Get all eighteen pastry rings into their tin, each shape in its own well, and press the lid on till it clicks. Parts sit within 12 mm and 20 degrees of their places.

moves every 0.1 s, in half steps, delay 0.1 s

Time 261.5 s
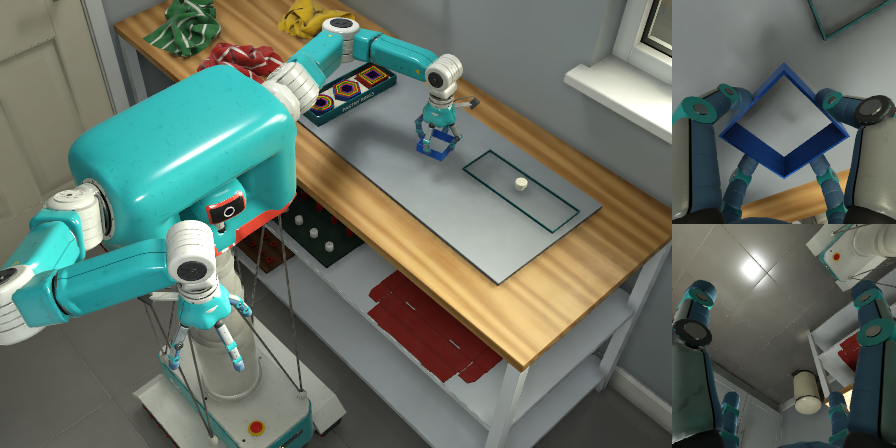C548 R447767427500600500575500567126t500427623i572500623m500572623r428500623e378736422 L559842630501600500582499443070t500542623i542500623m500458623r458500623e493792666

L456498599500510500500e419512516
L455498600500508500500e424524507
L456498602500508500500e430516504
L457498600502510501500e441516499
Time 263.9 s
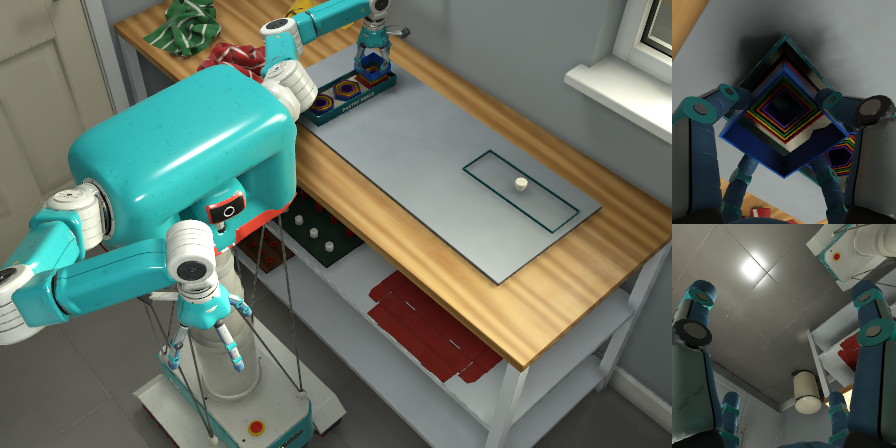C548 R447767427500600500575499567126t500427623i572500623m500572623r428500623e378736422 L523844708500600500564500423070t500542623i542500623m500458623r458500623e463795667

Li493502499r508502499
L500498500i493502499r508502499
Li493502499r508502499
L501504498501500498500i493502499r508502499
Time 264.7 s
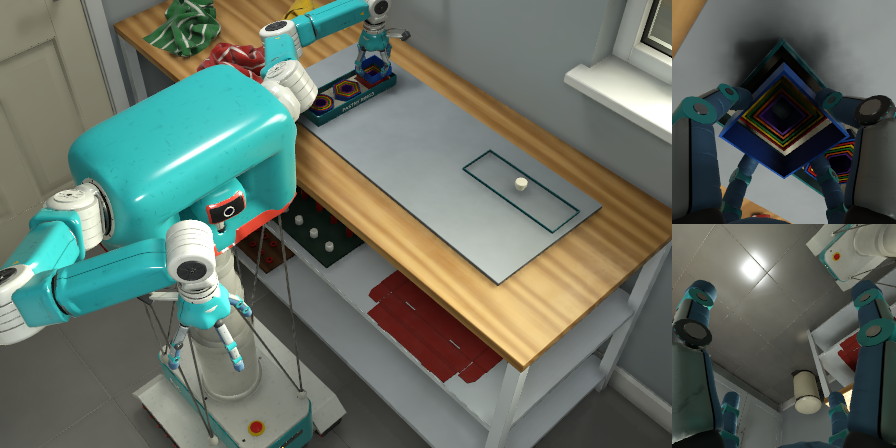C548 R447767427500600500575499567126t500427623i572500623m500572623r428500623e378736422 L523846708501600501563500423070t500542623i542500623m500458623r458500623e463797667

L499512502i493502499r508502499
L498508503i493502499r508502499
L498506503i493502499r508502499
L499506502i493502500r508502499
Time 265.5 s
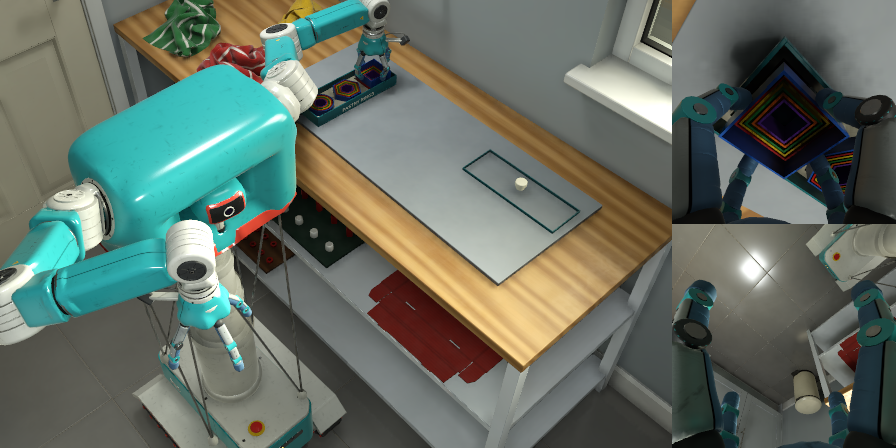C548 R447767427500600500575499567126t500427623i572500623m500572623r428500623e378736422 L523850708501600501563500423071t500542623i542500623m500458623r458500623e463798666

Lt500503500i503500500m500497500r497500500
Lt500503500i503500500m500497500r497500500
Lm500497500r497500500
hold
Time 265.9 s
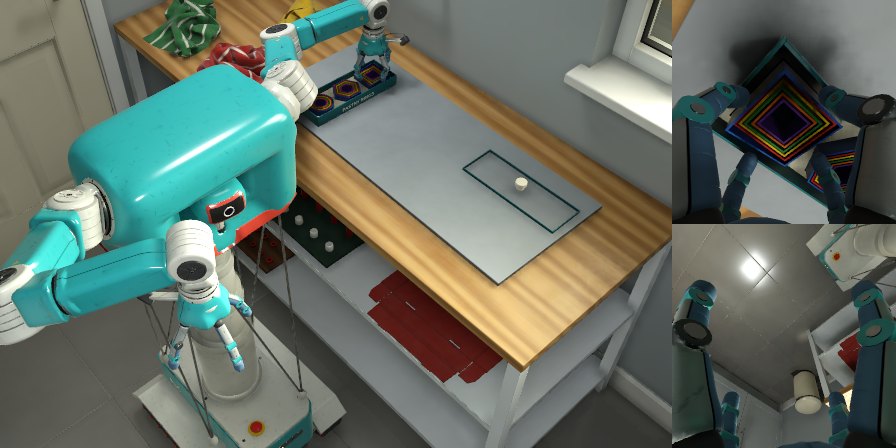C548 R447767427500600500575499567126t500427623i572500623m500572623r428500623e378736422 L523850708501600501563500423077t500545623i545500623m500455623r455500623e463798666

Lt500501500i501500500
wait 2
L500490500
L502482497500498500500t500496500i496500500m500504500r504500500
L519478477500492500500t500488500i488500500m500512500r512500500
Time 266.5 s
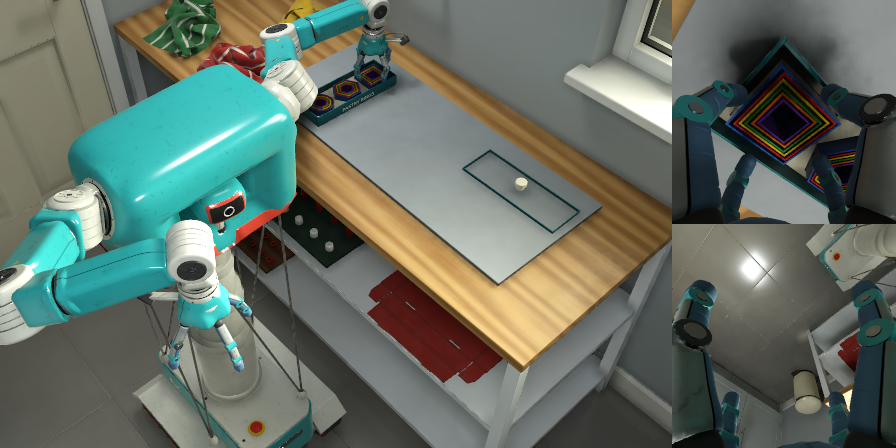C548 R447767427500600500575500567126t500427623i572500623m500572623r428500623e378736422 L523848708501600501564500423079t500547623i546500623m500454623r454500623e463797666

L537480453500486500500t500488500i488500500m500512500r512500500e516512499
L556486429500484500500t500488500i488500500m500512500r512500500
L565492416500482500500t500498500i497500500m500503500r503500500
L568496413499482502500t500494499i492500498m500508498r508500498
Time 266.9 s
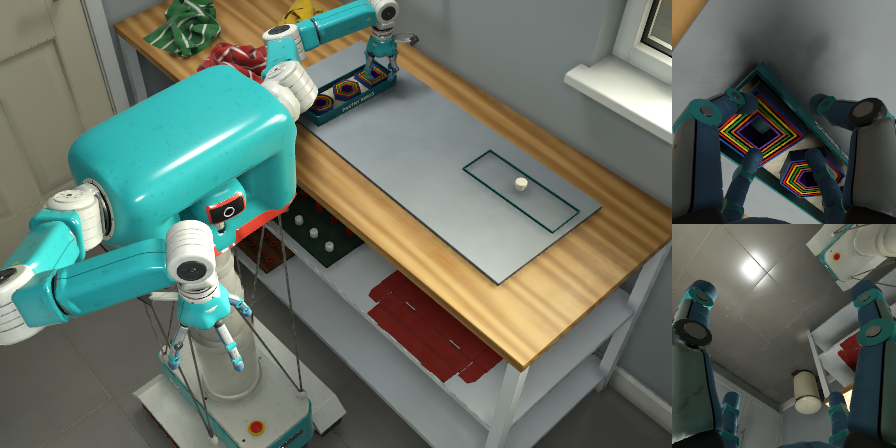C548 R447767427500600500575500567126t500427623i572500623m500572623r428500623e378737422 L533845696501600502571500430054t500533623i534500623m500466623r466500623e467800666

L568498413497484500500t500498500i498500500m500502500r502500500e550524492
L569498412498484499500t500496499i495500499m500505499r506500499e555528488
L569498412500482500500t500498501i499500501m500501501r501500501e558522488
L569498412500482500500t500498500i497500500m500503500r503500500
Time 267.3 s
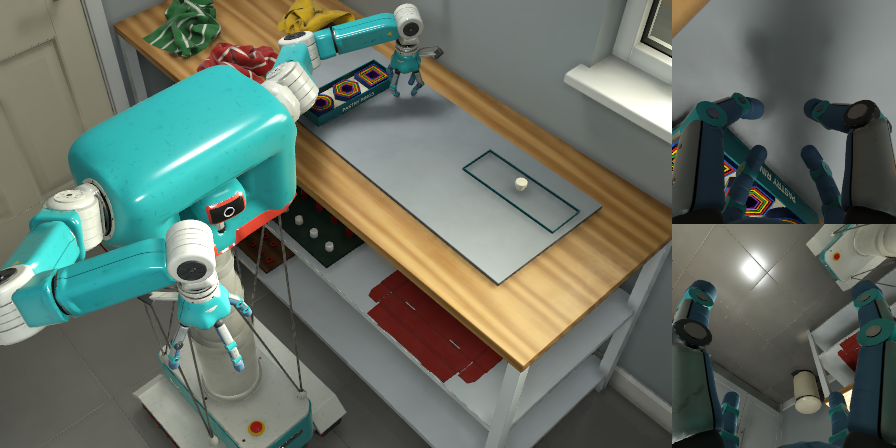C548 R447767427500600500575499567126t500427623i572500623m500572623r428500623e378737422 L548845678501600501579500439046t500530623i530500622m500470622r470500623e479804664

L569498414500484500500t500494499i492500498m500508498r508500498e563496491
L569498414498484499500t500501500i500500501m500501500r500500501e565478495
L568498413498482499500t500501501i502500501m500498501r498500501e567476492
L567498410498482499500t500503501r496500501e574488482
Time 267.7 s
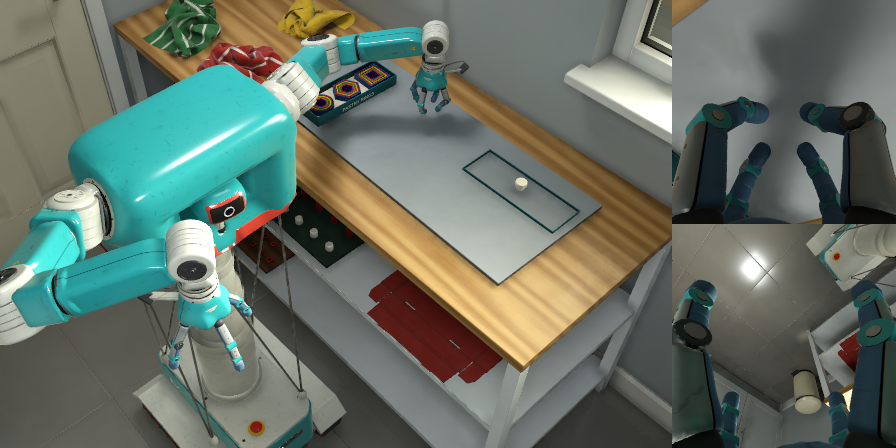C548 R447767427500600500575499567126t500427623i572500623m500572623r428500623e378736422 L563845659500600501586500450040t500527623i526500622m500474622r474500623e493802663

L569498412500484500500m500498501e577480479
L568498413500484500500e580482471
L566498415498482499500
L568498413498482499500
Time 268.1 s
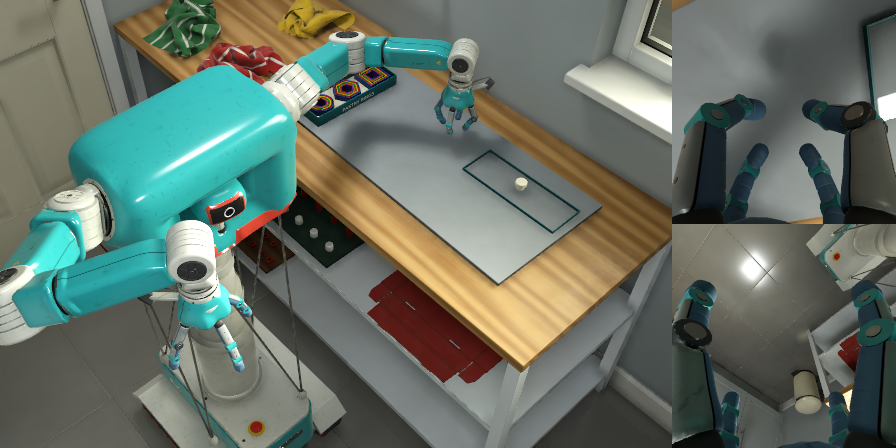C548 R447767427500600500575499567126t500427623i572500623m500572623r428500623e378737422 L577845642500600501591501459045t500529623i529500623m500471623r471500623e507799659

L570498413498484499500
L570498413498484499500
L568498413500482500500e575502431
L568496413500484500500e572506421
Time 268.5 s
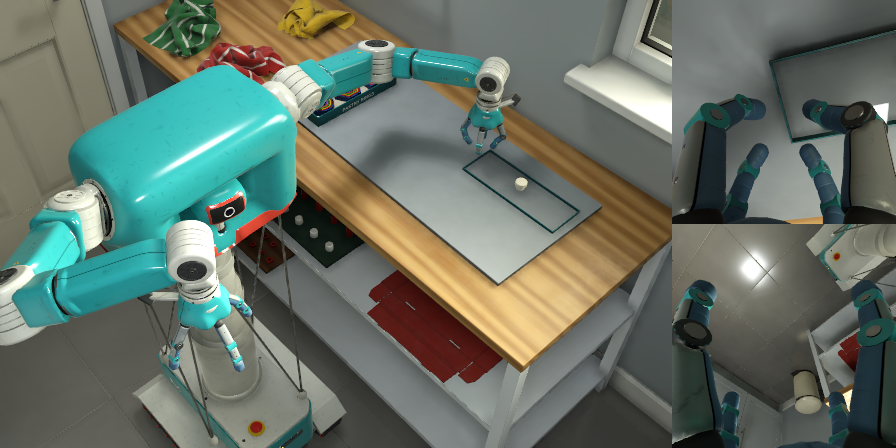C548 R447768427500600500575499567126t500427623i572500623m500572623r428500623e378737422 L594845621500600500596500473045t500529623i529500623m500471623r471500623e528798644

L568496413498484499500e568506416
L566498419500484497500e559504415
L557502428500484497500
L540508448498484499500
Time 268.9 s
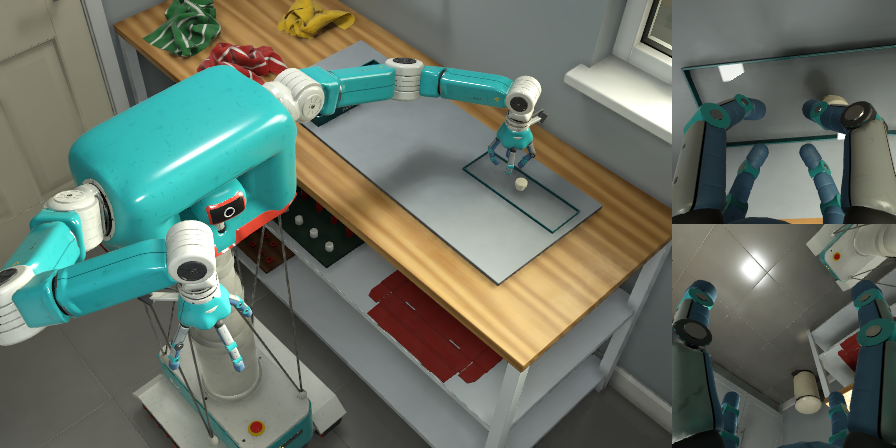C548 R447767427500600500575499567126t500427623i572500623m500572623r428500623e378736422 L609845603500600501599500485045t500529623i529500623m500471623r471500623e542799625

L522514469498486499500
L509508487
L502502497
hold
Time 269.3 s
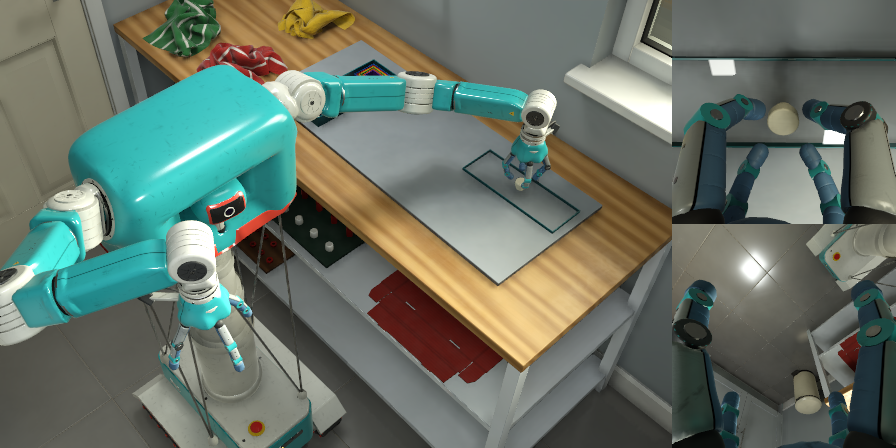C548 R447768427500600500575500567126t500427623i572500623m500572623r428500623e378736422 L613848597500600500600500493045t500529623i529500623m500471623r471500623e544800620

hold
hold
hold
L499496502
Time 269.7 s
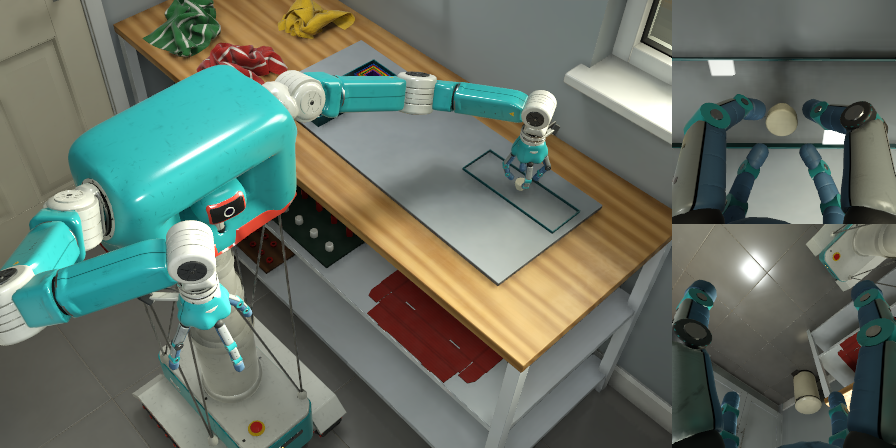C548 R447768427500600500575500567126t500427623i572500623m500572623r428500623e378736422 L613848597500600500600500493045t500529623i529500623m500471623r471500623e544800620

L498496503
hold
hold
hold
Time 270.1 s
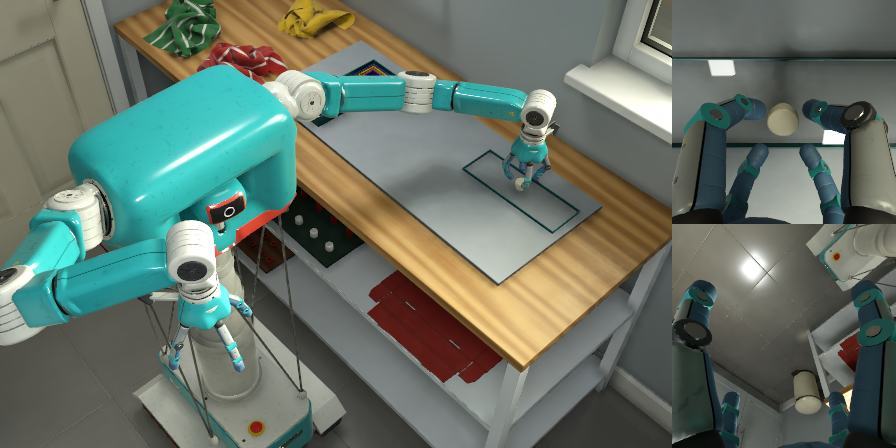C548 R447768427500600500575500567126t500427623i572500623m500572623r428500623e378736422 L613848598500600500600500493045t500529623i529500623m500471623r471500623e544800620

L497512500
L496526499
L496528499
L497522500t500495500i496500500m500505500r504500500
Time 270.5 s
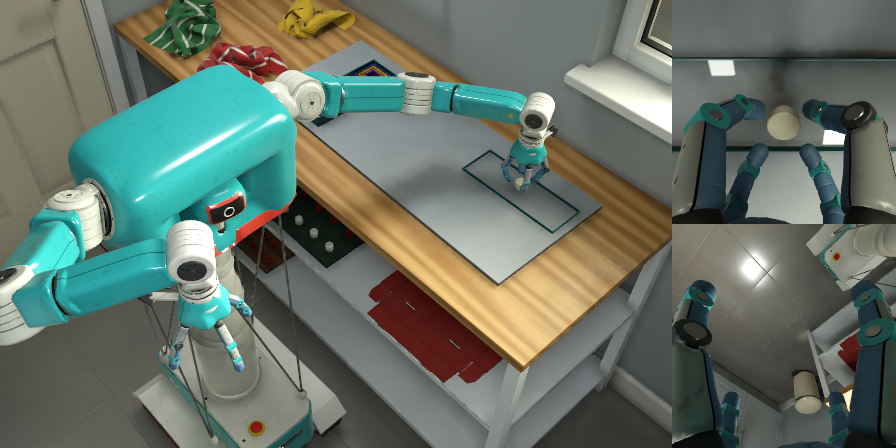C548 R447768427500600500575499567126t500427623i572500623m500572623r428500623e378736422 L613851597500600500600500493045t500529623i529500623m500471623r471500623e544801620

L499516502t500488500i489500500m500511500r512500500
L499510502t500495498i492500498m500508498r507500498
L500504500t500497500i497500500m500503500r502500500
Lt500498499i498500499m500502499r502500499
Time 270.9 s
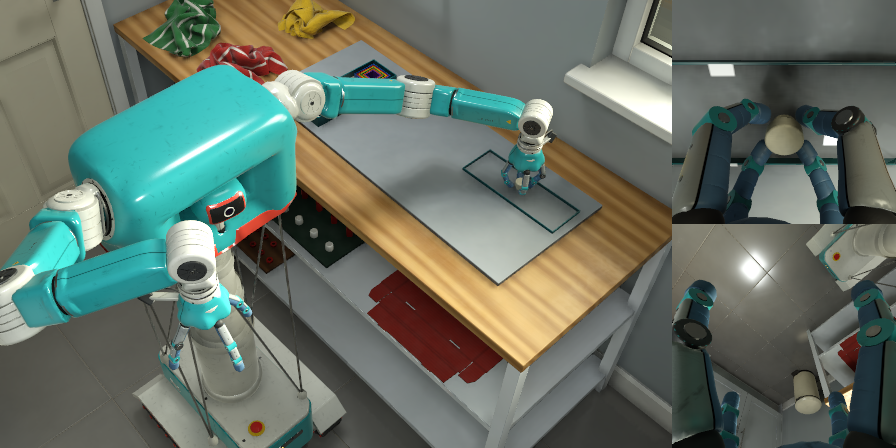C548 R447768427500600500575500567126t500427623i572500623m500572623r428500623e378736422 L613855597500600500600500493029t500522623i521500623m500479623r479500622e543803620

Lt500491497i489500496m500511496r511500496
Lt500484493i479500490m500521490r521500490
Lt500501501i501500501m500499501r498500501
Lt500496498i493500497m500507497r506500498
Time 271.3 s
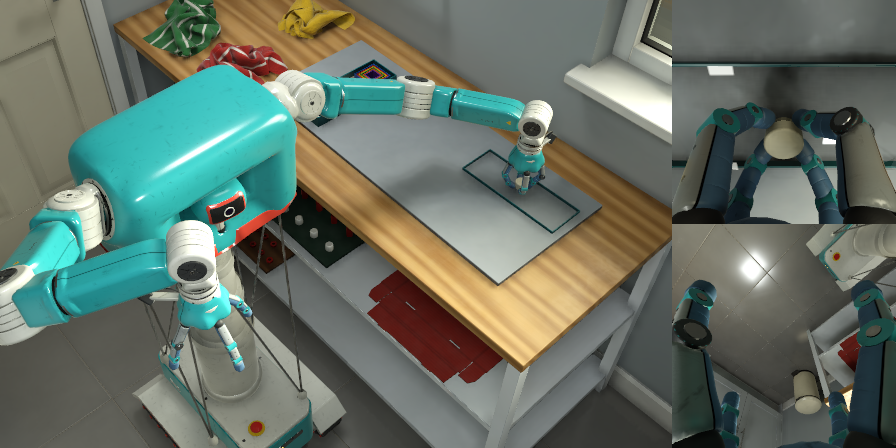C548 R447768427500600500575500567126t500427623i572500623m500572623r428500623e378736422 L613855597500600500600500493022t500518622i518500622m500482622r482500621e543803620

L499494502t500489495i484500492m500516492r515500492
L499486502t500484491i477500486m500523486r523500487
L499476502i478500487m500522487r521500488
L500464500i479500488m500521488
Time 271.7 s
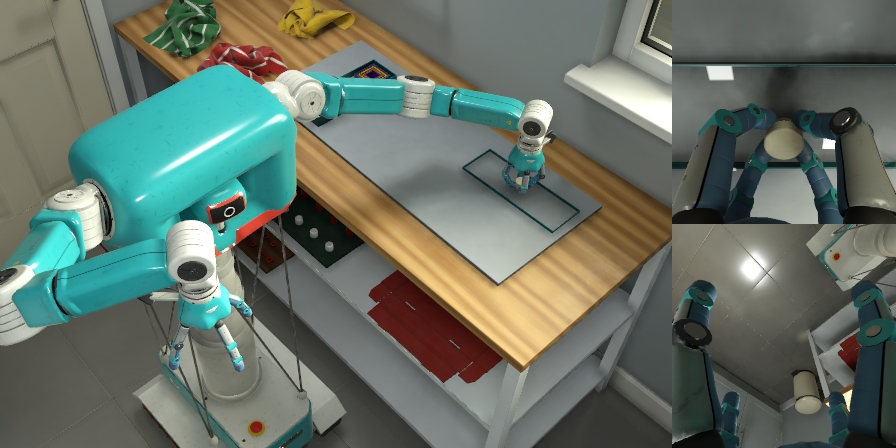C548 R447768427500600500575500567126t500427623i572500623m500572623r428500623e378736422 L613854597500600500600500493021t500517622i517500621m500483621r483500621e543802620

L500454500m500520489
L500452500
L495458504500496500500
L475472521499486502500e482502532
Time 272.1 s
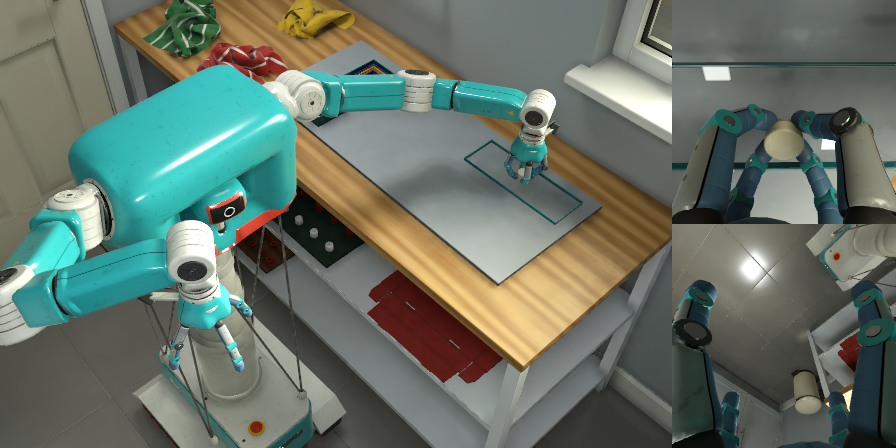C548 R447768427500600500575500567126t500427623i572500623m500572623r428500623e378736422 L613845597500600500600500493020t500517621i517500621m500483621r483500621e544798622

L455484542499474502500e465512556
L434494561500468500500e447510580
L423494573500468500500e433492597
L415496577500468500500e424490595
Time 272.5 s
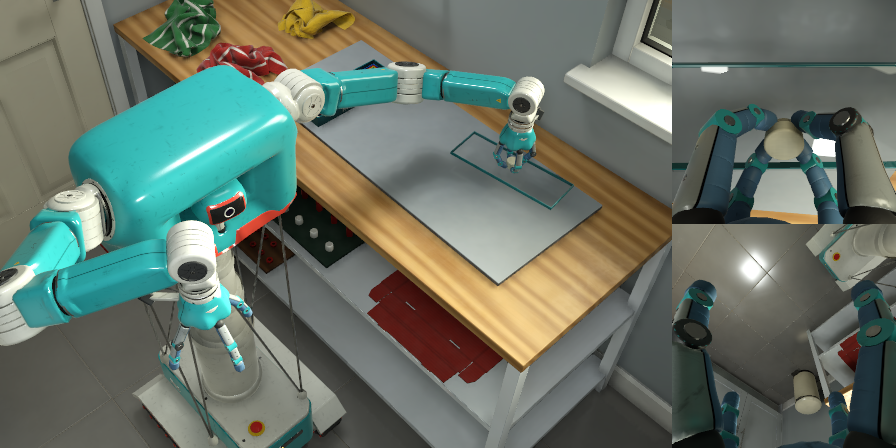C548 R447767427500600500575500567126t500427623i572500623m500572623r428500623e378737422 L602843607500600500599500513020t500517621i517500621m500483621r483500621e533799638

L415496577500468500500e419496585
L414498578499468502500e415488580
L414498578499468502500e412490570
L414498578500468503500
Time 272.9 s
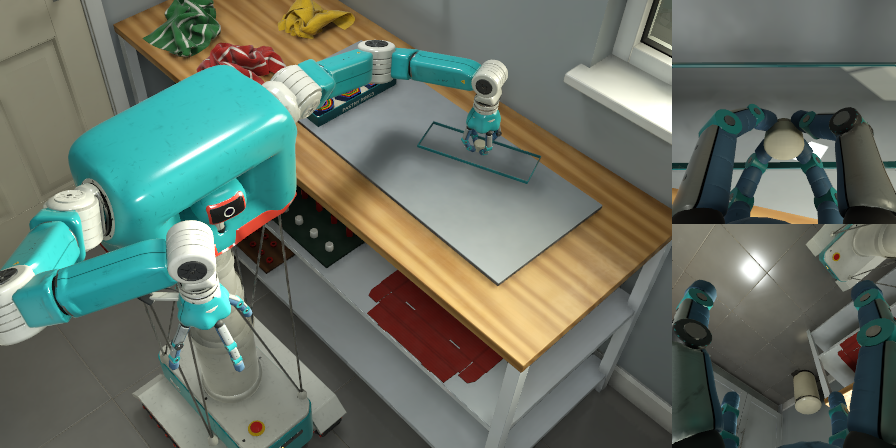C548 R447768427500600500575500567126t500427623i572500623m500572623r428500623e378737422 L583843623501600499593499536020t500517621i517500621m500483621r483500621e514797655

L414498578502468501500
L417498578500468500500
L417496578500468500500
L415498577500468503500
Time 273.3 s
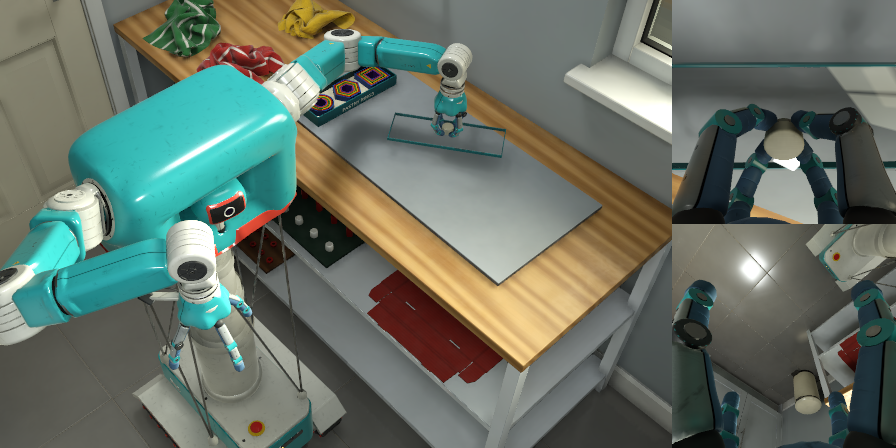C548 R447767427500600500575500567126t500427623i572500623m500572623r428500623e378737422 L565843640501600499582500557020t500517621i517500621m500483621r483500621e493799664

L415498577500468503500
L416498575500468500500e404512510
L418496576500468500500e407522499
L418498576500468500500
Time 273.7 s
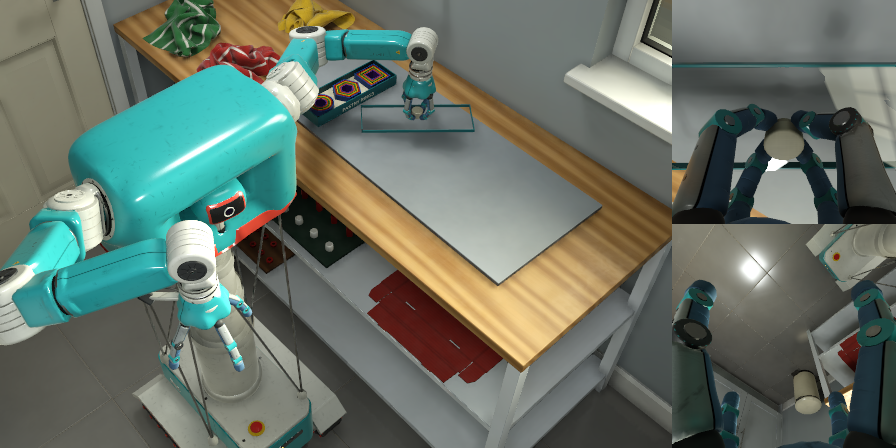C548 R447768427500600500575500567126t500427623i572500623m500572623r428500623e378737422 L546843656501600499566500575020t500517621i517500621m500483621r483500621e472802666

L416498575500470500500
L415498577502470501500
L417498578502468501500
L418498576500468500500
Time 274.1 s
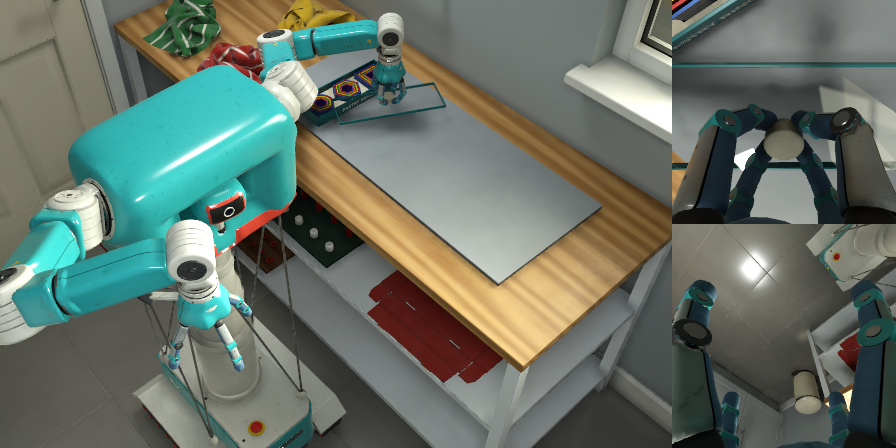C548 R447767427500600500575500567126t500427623i572500623m500572623r428500623e378737422 L528843672501600500546500589020t500517621i517500621m500483621r483500621e454800664

L419498575500468500500e438496483
L423498573500468500500e452514478
L432502564500468500500e466524478
L450508545500470500500e477518484
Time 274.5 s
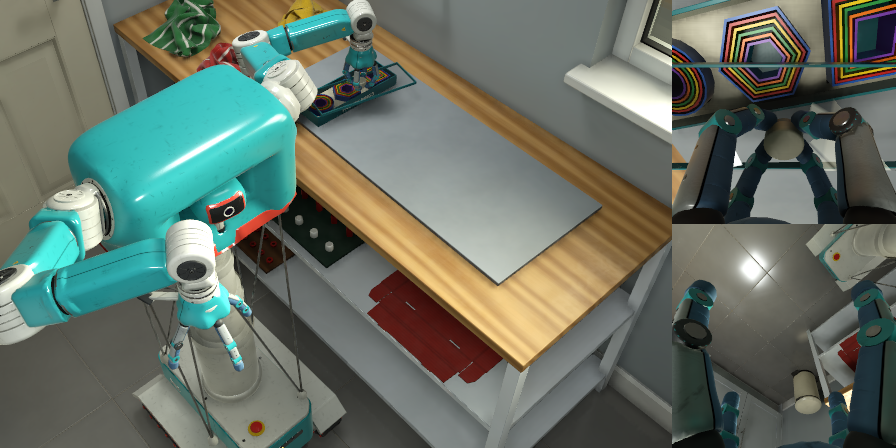C548 R446767427500600500575500567126t500427623i572500623m500572623r428500623e378737422 L510843688501600500523500597020t500517621i517500621m500483621r483500621e443802659

L468510527502476501500e490512490
L486506512502486501500e496506495
hold
Li480501488m500519490r520501488
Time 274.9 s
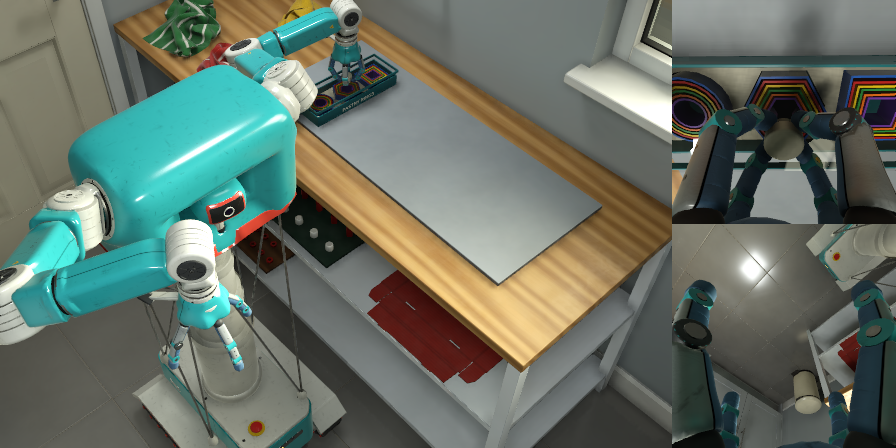C548 R447767427500600500575500567126t500427623i572500623m500572623r428500623e378736422 L504845693501600500509500600020t500517621i517500621m500483621r483500621e441803658

Li480501488r520501488
Li480501488r520501488
Li480501488r520501488
Li480501488r520501488
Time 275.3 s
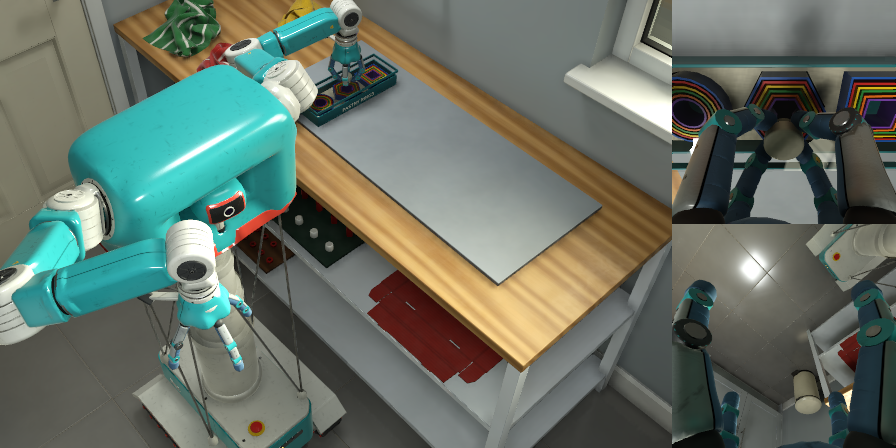C548 R447767427500600500575500567126t500427623i572500623m500572623r428500623e378736422 L504845693501600500509500600020t500517621i517500621m500483621r483500621e441803658

L502496501i480501488r520501488
Li480501488r520501488
L500498500i480501488r520501488
Li480501488r520501488
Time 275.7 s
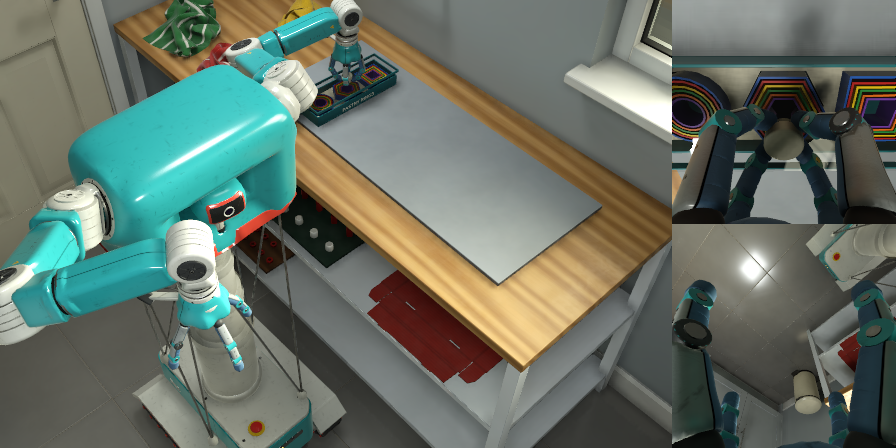C548 R447767427500600500575500567126t500427623i572500623m500572623r428500623e378736422 L504845693501600500509500600020t500517621i517500621m500483621r483500621e442803658

Li480502488r520501488
L501498496504500501500i480502488r520502488
L500500490512500504500i480502488r520502488
L500504490514500505500i480502488r520502488
L499508494i480502488r520502488
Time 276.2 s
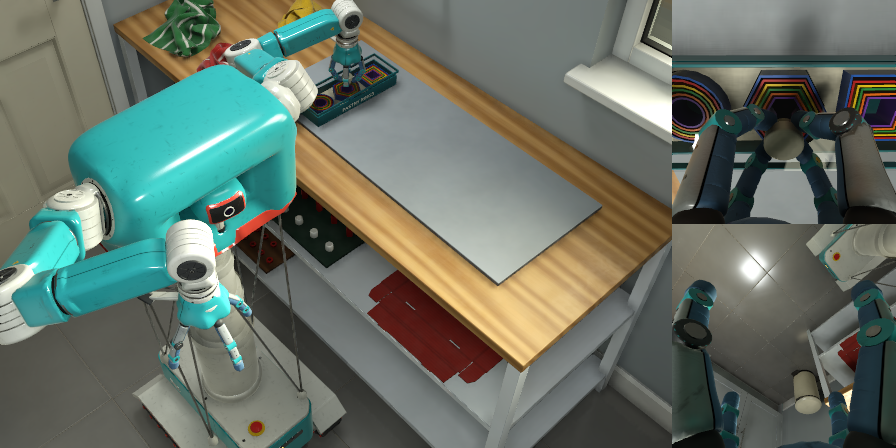C548 R447767427500600500575500567126t500427623i572500623m500572623r428500623e378736422 L504846692499600506509494599020t500517621i517500621m500483621r483500621e441804657

L502508501i480502488r520502488
L505504504i480502488r520502488
L506500505i480502488r520502488
L503500502499500502500i480502488r520502488
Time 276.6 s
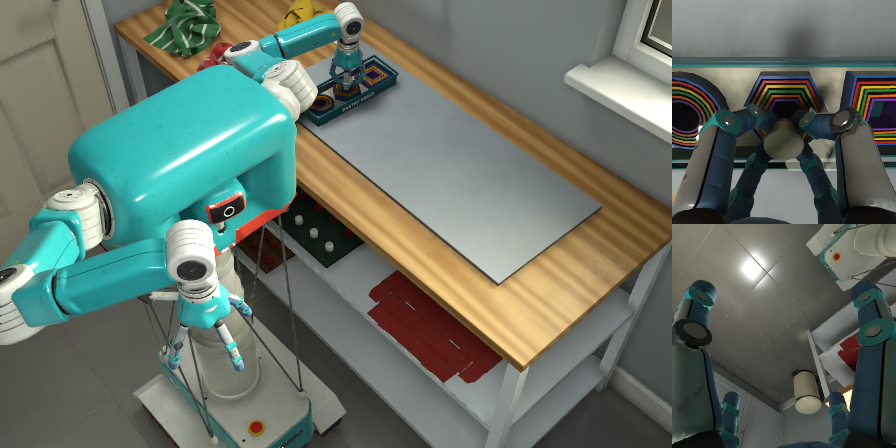C548 R447767427500600500575500567126t500427623i572500623m500572623r428500623e378736422 L505847692498600507509493599020t500517621i517500621m500483621r483500621e441804657

L500502503498500503500i480502488r520502488
L500502503498500503500i480502488r520502488
L498500503i480502488r520502488
L496498505i480502488r520502487
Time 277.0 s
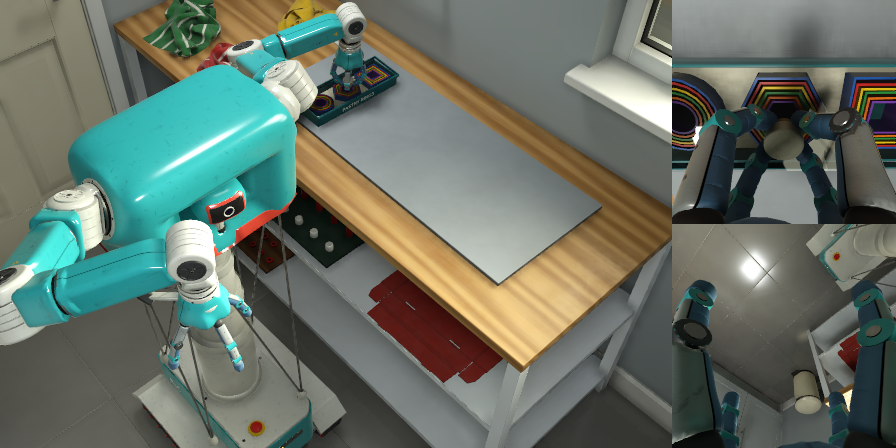C548 R447767427500600500575499567126t500427623i572500623m500572623r428500623e378736422 L505848692496600506509494599020t500517621i517500621m500483621r483500621e442804658

L495498506497500498500i480502489r520502488
L495500504495500496500i480502488r520502488
L496502502494500495500i480502488r520502488
L497504500494500495500i480502488r520502488
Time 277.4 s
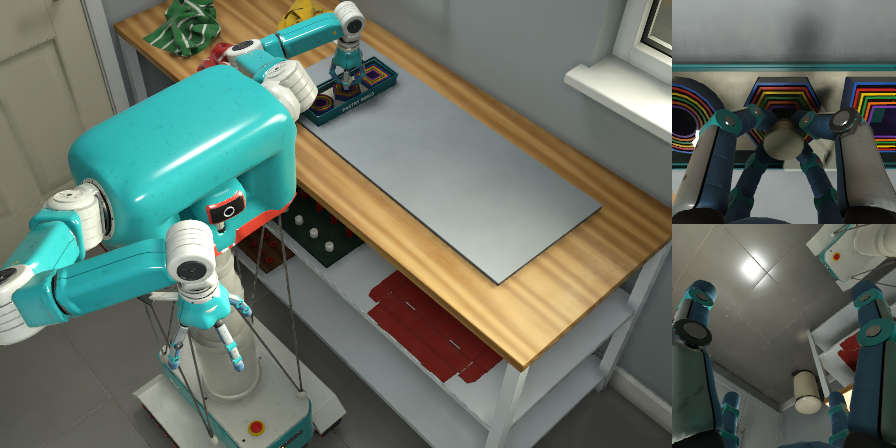C548 R447767427500600500575500567126t500427623i572500623m500572623r428500623e378736422 L504849693498600503509497600020t500517621i517500621m500483621r484500621e442804658

L500504500495500496500i480502488r520502488
L500504500i480502488r520502488
Lt500486493i480502488r520502488
L501502498i480502489r520502488
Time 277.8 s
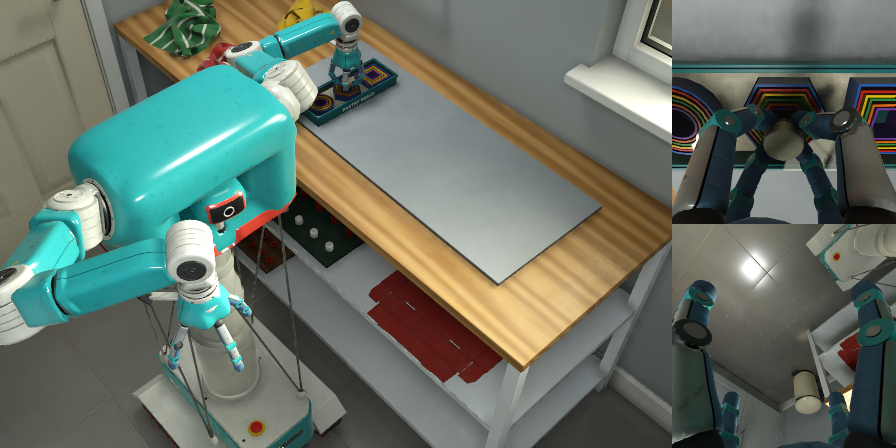C548 R446767427500600500575499567126t500427623i572500623m500572623r428500623e378736422 L504849693500600501509499600020t500517621i517500621m500483621r484500621e442805657

Li480502489r520502488
Li480502489r520502488
Li480502489r520502488
L500506500i480502489r520502488
L500510500i480502489m500519491r520502488
L500516500i480502489r520502488
L500522500i480502489r520502488
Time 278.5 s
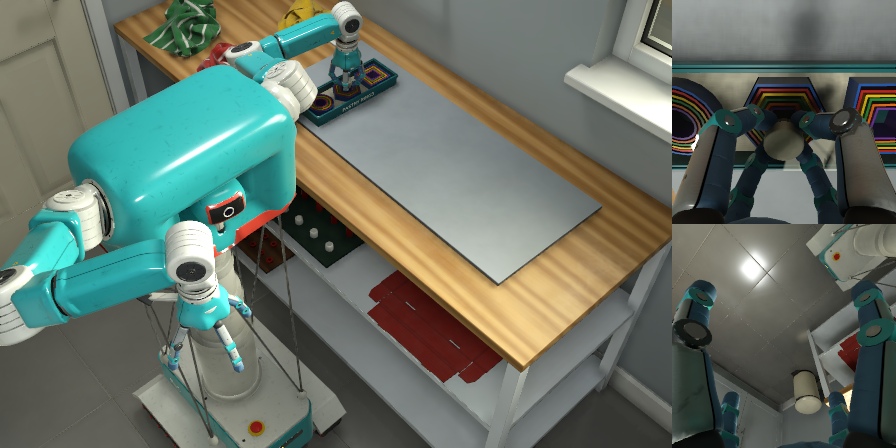C548 R446768426500600500575499567126t500427623i572500623m500572623r428500623e378736422 L504850693500600501509499600020t500517621i517500621m500483621r484500621e442805657

L500528500m500521489
L500530500
hold
L500530500
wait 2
L500522500
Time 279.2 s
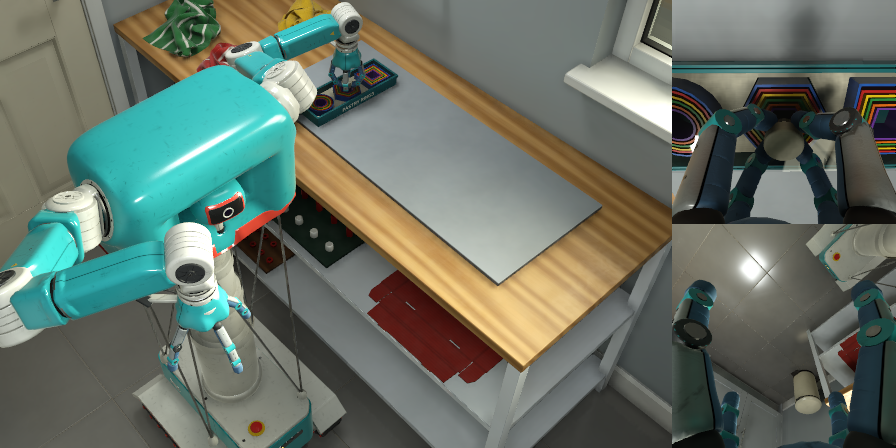C548 R446768426501600501575499567126t500427623i572500623m500572623r428500623e378737422 L504850693500600502509498600020t500517621i517500621m500484621r484500621e442805657

L500514500
L500508500
L500500500
L500496500
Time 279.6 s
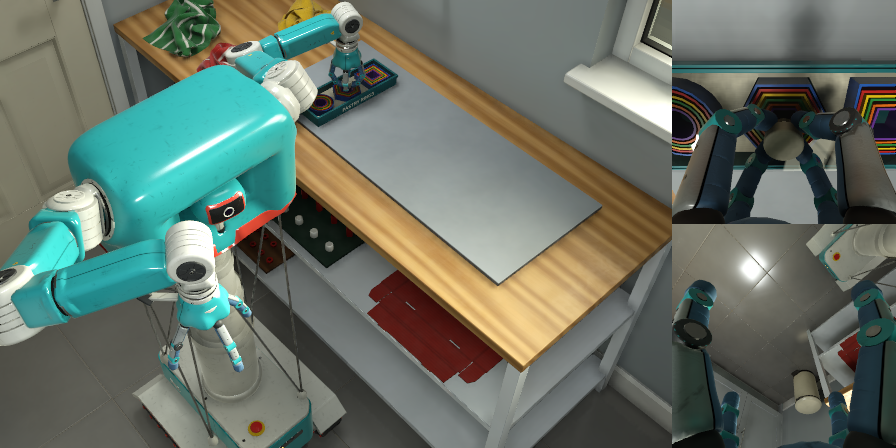C548 R446768427500600500575499567126t500427623i572500623m500572623r428500623e378737422 L504850693500600501509499600020t500517621i517500621m500484621r484500621e442805657

L500492500
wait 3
L500496500t500493497i489500495m500511495r510500495
Lt500500499i499500500m500501500r501500500
L500498500t500502500i501500500m500499500r499500500
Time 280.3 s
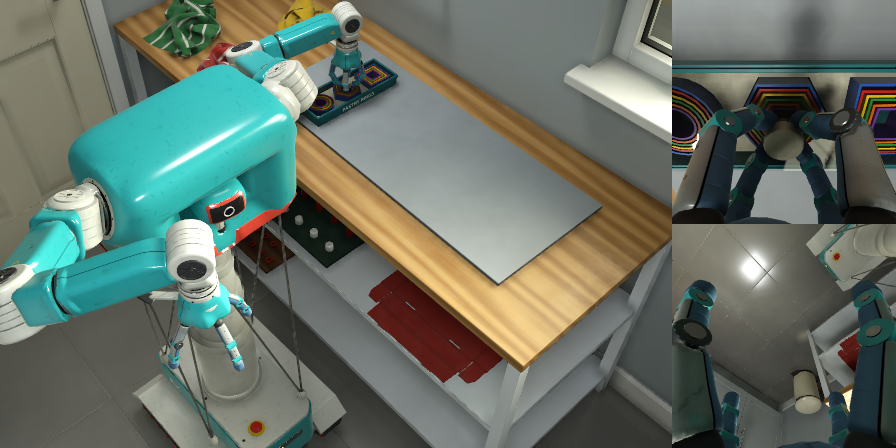C548 R447767427500600500575499567126t500427623i572500623m500572623r428500623e378736422 L504850693500600501509499600022t500518621i517500622m500483621r483500621e442805657

L500496500t500503500i503500500m500497500r497500500
L500484500t500503500i504500500m500496500r496500500
L500470500t500499500i500500499m500500499r500500499
L498450499t500508500i509500500m500491500r491500500e501484508
L498436499t500518501i520500500m500481501r482500501
